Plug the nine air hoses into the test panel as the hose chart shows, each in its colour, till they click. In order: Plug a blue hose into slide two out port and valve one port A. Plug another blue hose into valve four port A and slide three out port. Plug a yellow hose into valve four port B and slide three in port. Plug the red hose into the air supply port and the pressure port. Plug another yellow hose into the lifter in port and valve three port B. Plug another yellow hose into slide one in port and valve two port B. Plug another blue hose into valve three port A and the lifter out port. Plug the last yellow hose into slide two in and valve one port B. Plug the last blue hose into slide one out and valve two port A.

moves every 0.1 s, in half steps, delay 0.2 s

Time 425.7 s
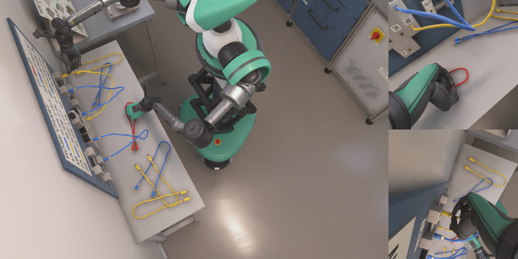C568 R356790430505555417480582553000t514540607i519555609m507546563r489543555l478542551e424752511 L418853414493596525597501525000t518463607i519447608m506457574r490460566l478461559e500771352

Lt502483489i504516488m500500497r500500497l501500497
Lt503477485i503521484
Li500519485m500500497r500500497l501499497
Li504520484m500500497r500500497
Lt503478485m500500497l500500498
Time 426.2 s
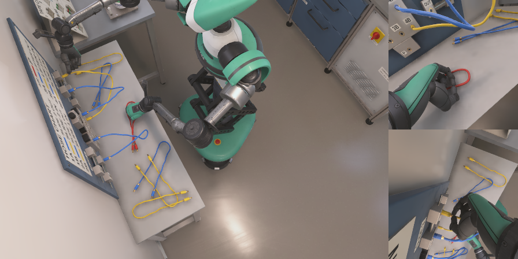C568 R356790430505555417480582553000t514540607i519555609m507546563r489543555l478542551e424752511 L418853414493596525597500525000t518463606i519448608m506457571r490460563l479461556e500771352

Lm500500497r500500497l500500498
Lm500500497l500500498
Lm500500497r500499497l500499498
Lm500500497l500499498
Lr500499498
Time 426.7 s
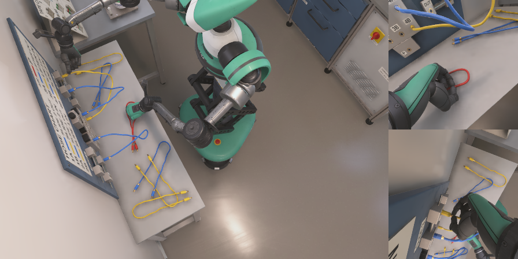C568 R356790430505555417480582553000t514540607i519555609m507546563r489543555l478542551e424752511 L418853414493596525597500525000t517463606i519448608m506456566r490459559l479460553e500771352

Lm500499498l500499499
Lr499499499l500499499
Lm500499499
Lr500499499
Rr500500501 L504496498r500499499
R503498503t506516488i504484487m500499503r500499502l501499502 L506462500504498498500e501472491
R501500502t504503496i501498495m500499506r501497506l501499503 L508420499507492497500
R503498503t503491499i499508498m499499509r500498505l501497506 L514390497520478490500t503479486i504519485
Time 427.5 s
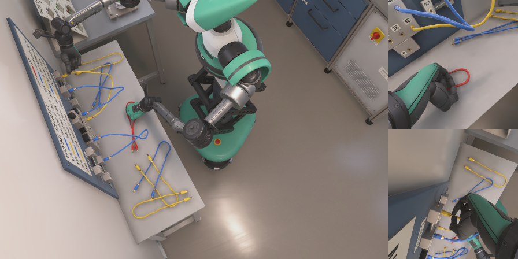C568 R356790430505555417480582553000t514540607i519555609m507546563r490543556l478542551e424752511 L419853414493597525597500525000t517462606i519447608m506455563r490457556l478458551e500770351

R504498505t503489500i499510499m499499504r500498507l501498506 L521388493530464483500t504477484i505521483
R504498505t502489501i499510501m500500502 L524390490537456480500
R505498507t500496500i499504500m500500502r500500504l500500503 L526392489540454481500
R505486522m500500504r500500502 L526392489541454485500
R509470542i500499500 L528388489541452490500
